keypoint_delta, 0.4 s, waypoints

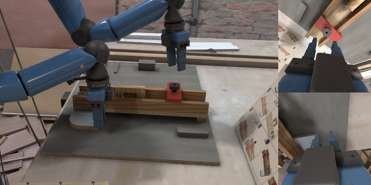R -114 532 835, 0 100 -1, -8 -1 -100, 29. L 138 406 1003, 12 99 -2, -47 7 88, 47. Base. Camera 1411, 1 46 89, 100 -2 0

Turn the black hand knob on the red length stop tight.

done
